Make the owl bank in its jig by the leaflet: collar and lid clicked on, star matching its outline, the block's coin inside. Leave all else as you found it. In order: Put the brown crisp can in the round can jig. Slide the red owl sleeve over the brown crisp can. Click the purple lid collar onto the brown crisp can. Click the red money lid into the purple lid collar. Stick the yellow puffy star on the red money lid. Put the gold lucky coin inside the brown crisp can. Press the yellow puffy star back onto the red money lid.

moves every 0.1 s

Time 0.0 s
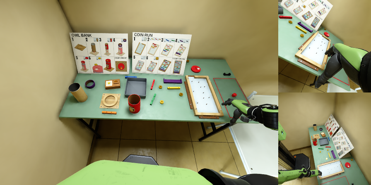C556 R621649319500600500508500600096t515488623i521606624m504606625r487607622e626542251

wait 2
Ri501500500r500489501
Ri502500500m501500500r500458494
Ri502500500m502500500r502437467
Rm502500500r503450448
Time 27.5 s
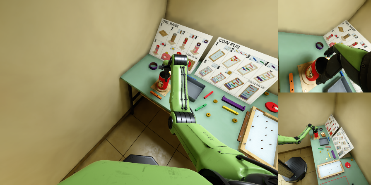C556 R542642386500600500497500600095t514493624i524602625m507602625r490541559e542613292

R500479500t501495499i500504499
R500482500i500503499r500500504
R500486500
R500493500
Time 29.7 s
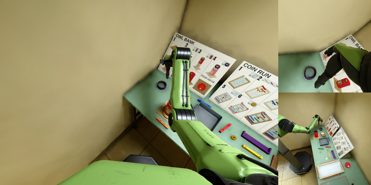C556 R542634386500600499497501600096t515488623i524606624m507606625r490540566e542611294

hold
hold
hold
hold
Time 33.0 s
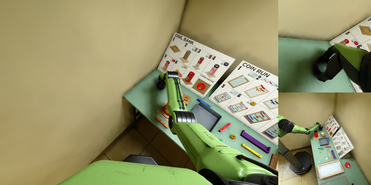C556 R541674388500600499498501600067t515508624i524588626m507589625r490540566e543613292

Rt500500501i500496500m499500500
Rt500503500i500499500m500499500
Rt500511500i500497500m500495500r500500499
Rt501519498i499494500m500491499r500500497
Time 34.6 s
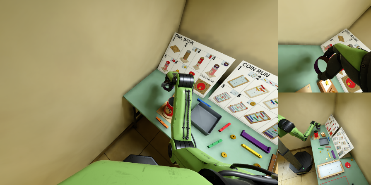C556 R545643364501599510502490599062t515510624i524586626m506588625r490542557e542628269

R507474458504503500500r500501499
R506476457504503500500
R506478457504503500500
R506484461503503499500
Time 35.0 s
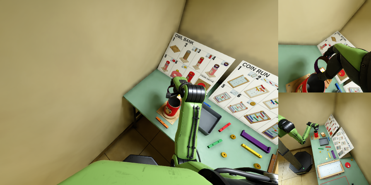C556 R548632344502598518507482598062t515510624i524586626m506588625r490543556e544633255

R506492467501503500500
R504502476500502500500
R503509485500501500500
R502511492500501500500
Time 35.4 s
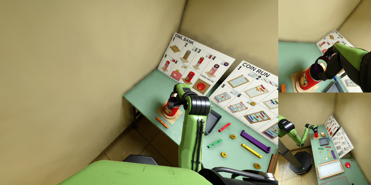C556 R550633334503598519510481598062t515510624i524586626m506588625r490543556e546634244

R501510496
R500507499
hold
hold
hold
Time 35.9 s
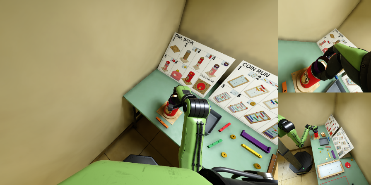C556 R550635334503598519510481598063t515510624i524587626m506588625r490543556e546635241

R499502501
R498505501500499500500
R498507500
R499507499
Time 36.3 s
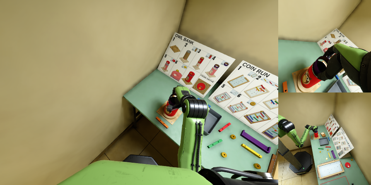C556 R549637334503598519509481598063t515509625i524587626m506588626r490543556e545635241

R500505496
R500502495499500500500
R500501498495500500500
R500502502490500501500
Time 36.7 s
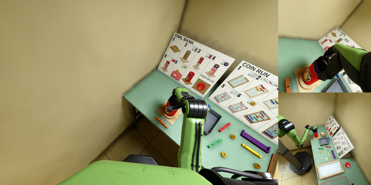C555 R549639333502599514509486599063t515509625i524587626m506588626r490543556e545635240

R500504505487501501500
R500504505488501501500
R500504504493500501500
R500503502
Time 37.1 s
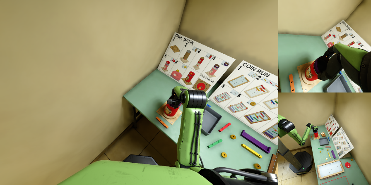C556 R549641334501600500510500599063t515509625i524587626m506588626r490543556e546634250

hold
R500500500500500500500
hold
hold
R500503500
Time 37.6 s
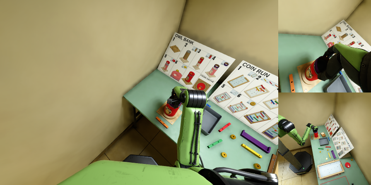C556 R549641334501600500510500599063t515509625i524587626m506588626r490543556e546634250

R500505500
R500507500
R500507500
R500508500
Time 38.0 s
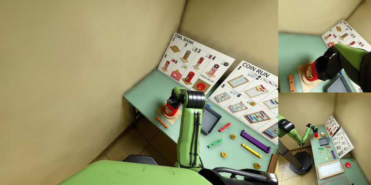C555 R550642334501600500510499599063t515509624i524587626m506588625r490543556e546634249

R500509500
hold
hold
R500505499t501515499i500493500m500492499
R500502499t500505500i500498500m500497500
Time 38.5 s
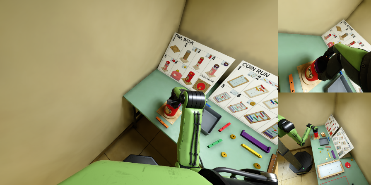C555 R550642334501600500510500599064t515509624i524587626m506588625r490543556e546634249

R500501500t500499500i500501500m500501500
R500500500t500498500i500502500m500502500
R500499499t500497500i500503500m500503500
R500497500t500496500i500504500m500504500
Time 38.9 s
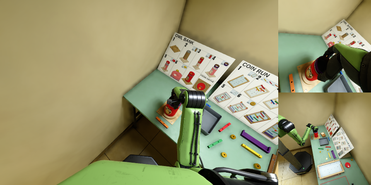C556 R549642334501600500510500599070t515506624i524590626m506591625r490543556e546634249

R500494500t500487500i500511500m500511500r500498504
R500489500t500482499i500515499m500515500r500497506
R500482500m500511500r500497507
R500476500500501500500t501493499r500499506
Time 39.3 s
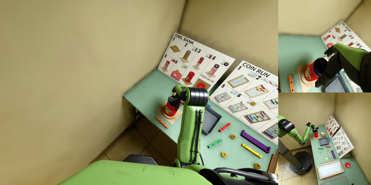C556 R550636334501600500510500599096t514488623i524605624m506606626r490539562e546633252

R500477500
R500483500
R500491500r500501501
hold
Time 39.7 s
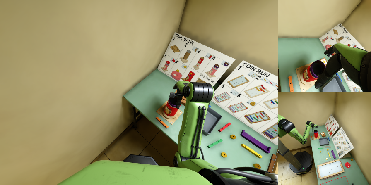C556 R550630334501600500511500599096t515488623i524606624m506606626r490540565e547632258

hold
hold
B500500497
B501500490
B502500479
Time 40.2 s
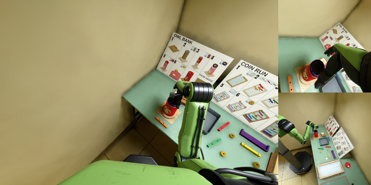C555 R550630334501600500511500599096t516488623i524606624m506606626r490540566e547632258

B502500466
B502500455
B503500447
B503500439
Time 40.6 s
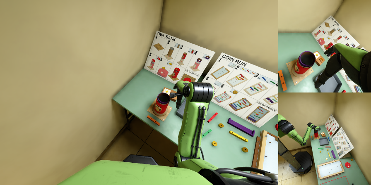C555 R550630334501600500511500599096t516488623i524606624m506606626r490540566e547632258

R500500500500501500500 B503500431
B504500426
R501500499 B505500423
B505500420
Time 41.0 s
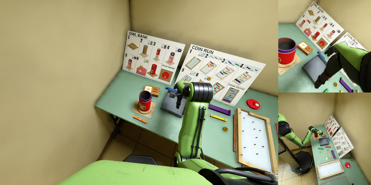C556 R550630334500600500512500599096t516488623i524606624m506606626r490540566e546632259

B505500419
B505500420
B505500423
B505500428
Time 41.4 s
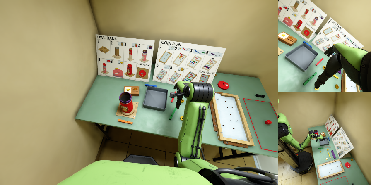C556 R550630334500600500512500599096t516488623i524606624m506606626r490540566e546632259

B504500434
B504500442
B503500451
B503500461
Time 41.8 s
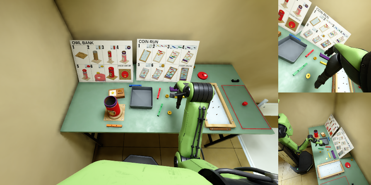C556 R550630334500600500512500599096t516488623i524606624m506606626r490540566e546632258

R499500501 B502501472
B502501484
R499500501500499500500 B503501493
B510501494
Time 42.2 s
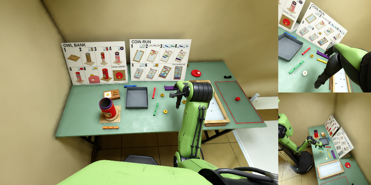C555 R549630334500600500511500599096t516488623i524606624m506606626r490540566e547632258

B522500487
R500501502 B535500474
B546499462
R502501502 B555497456
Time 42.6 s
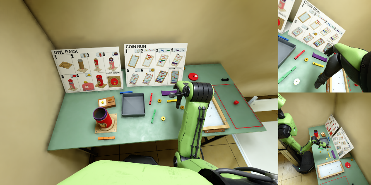C555 R550630334501600500511500599096t516488623i524606624m506606626r490540566e546632256

B561496452
B562496454
B561496456
R500500500500500500500 B556496460
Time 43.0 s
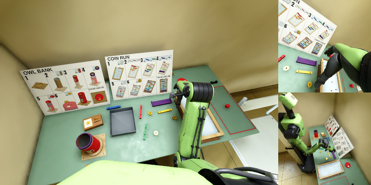C556 R550630334501600500511500599096t516488623i524606624m506606626r490540566e546632255

B548497467
B537497476
B525497484
R499499498 B511498494
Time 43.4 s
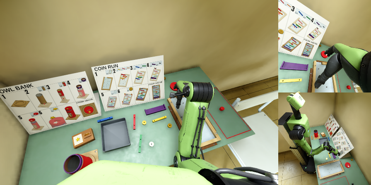C556 R550630334501600499511501599096t516488623i524606624m506606626r490540566e547632257

hold
hold
hold
hold
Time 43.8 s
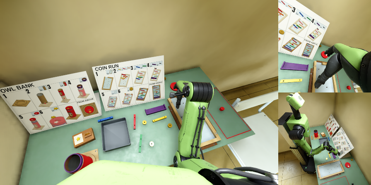C555 R550630334501600500511500599096t516488623i524606624m506606626r490540566e547632258

hold
hold
hold
R503504508500501500500 B500500500
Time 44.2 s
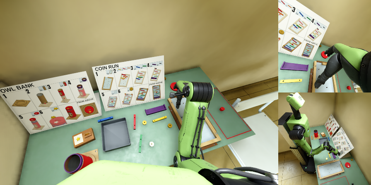C555 R550630335501600500511500599096t516488623i524606624m506606626r490540566e547632258

R507510517500502500500
R511515526500504500500
R513518531500504500500
R514520535500504500500
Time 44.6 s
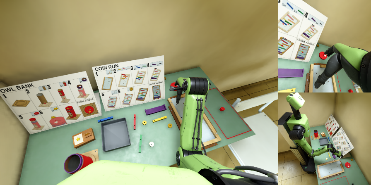C556 R554636344500600499516501599096t516488623i524606624m506606626r490540566e550630262

R515522537501504500500
R516522538501504500500
R517522538501503500500
R517522538501503500500
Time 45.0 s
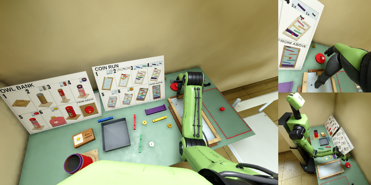C556 R561647363500600499522501598096t516488623i524606624m506606626r490540566e553627270

R516523538501503500500
R516523538
R516522537501502499500
R514520532
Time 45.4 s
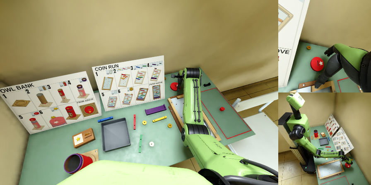C556 R567656377500600499524501597096t516488623i524606624m506606626r490540566e556620282

R512517527501501500500
R509514520
R507511515
R505509510
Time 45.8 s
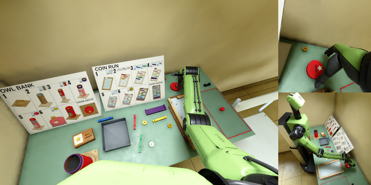C556 R571663387501600499525501597096t516488623i524606624m506606626r490540566e557614290

R503506506
R502504502
R501501501
hold
hold
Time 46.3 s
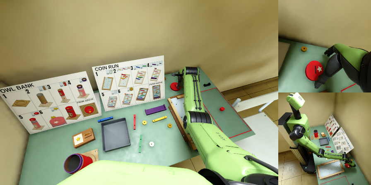C556 R572664388501600500525500597096t516488623i524606624m506606626r490540566e557612292

R494511497500499500500t499507502i500495501m500495500
R490522494500497500500
R491524495t500507501i500494501
R496520499i500495500m500496500
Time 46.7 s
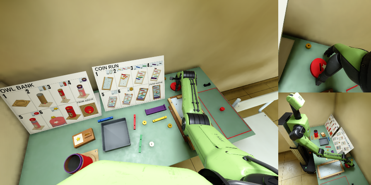C556 R569670387501600500523500597093t515494625i524600625m506602626r490540566e556614290

R498516501500499500500t500502500i500496500m500496500
R499512501t500503500i500496500m500496500
R499507500t500504500i500496500m500495500
Ri500496500m500495500
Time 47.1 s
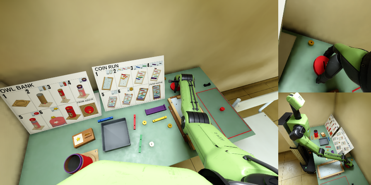C556 R568676386501600500522500598083t515498625i524595626m506597625r490540566e555613291

Rt500503500i500496500m500495500
Rt500503500i500496500m500495500
Rt500503500i500496500m500495500
Rt500503500i500496500m500495500
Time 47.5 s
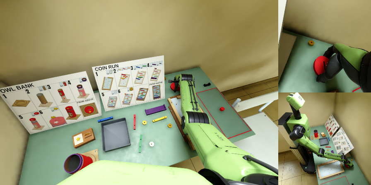C556 R568677387501600500522500598074t515502625i524590626m506591625r490540566e555613291

R500499500t500498500i500501500m500499500
R500492500t500507501i500498500m500497500
R500484499t500516500i499494500m500494499r500500497
R497475494501500500500t501523499i499490500m500491499
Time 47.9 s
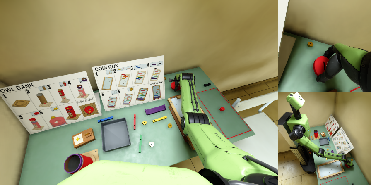C556 R568673386501600500522500598072t515503625i524589626m506590625r490541565e555614290

R493468487502500500500t501520499m500490499r500500497
R488464478504498499500t501520499i499489500m500489499r500500497
R485462470505497499500
R483462466506497499500r500500497
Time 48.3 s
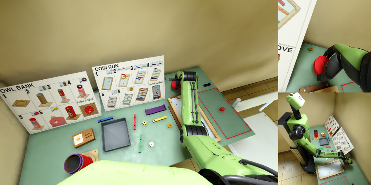C556 R565660380502600505520495598070t515504625i524589626m506590625r490541561e554622279

R482461466507496499500
R482461466506496499500t500520499r500501497
R482461466506496499500
R484467471504496499500
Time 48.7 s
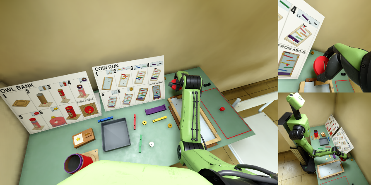C556 R557641363503599517514483598070t515504625i524588626m506590625r490541558e551629266

R487475478502497499500r500501498
R491481485501498500500
R493486489
R496492494500499500500
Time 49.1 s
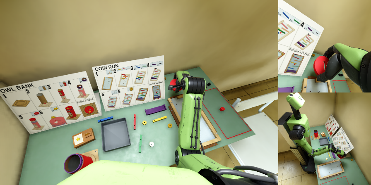C556 R553632356503598519511480597070t515504625i524588626m506590625r490542556e548630262

hold
R499500500
hold
hold
B498500504
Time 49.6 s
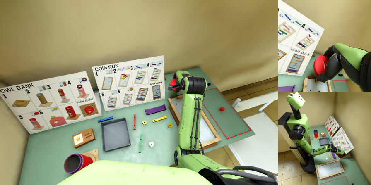C556 R553631355503598519510481598070t515504625i524588626m506590625r490542556e548630262

B495500511
B490500520
B486500529
R499499499 B483499537
